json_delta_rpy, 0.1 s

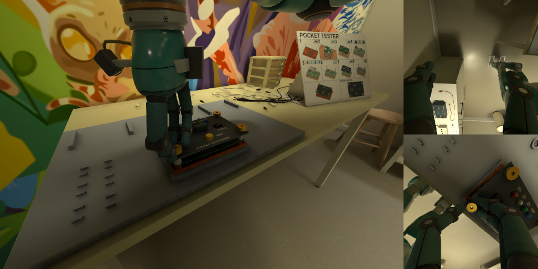R 355 -106 75, 3 -3 -100, 77 -64 4, 22, tips 0 -20 145, 12 19 147, -12 19 147. L 338 506 386, 0 0 -100, 0 -100 0, 126, tips 0 75 145, 12 -74 147, -12 -74 147. Base. Head -31 31. Camera 174 -47 205, 73 -44 -51, -52 -86 0

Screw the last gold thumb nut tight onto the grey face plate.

{"right": {"position": {"x": -0.3, "y": -0.4, "z": -0.5}, "rotation": {"roll": 0.3, "pitch": 0.1, "yaw": -0.2}, "grip": 0.16, "thumb": {"thumb_x": 0.0, "thumb_y": 1.2, "thumb_z": 0.5}, "index": {"index_x": 0.0, "index_y": -3.0, "index_z": 0.0}, "middle": {"middle_x": 0.0, "middle_y": -1.7, "middle_z": 0.0}}}
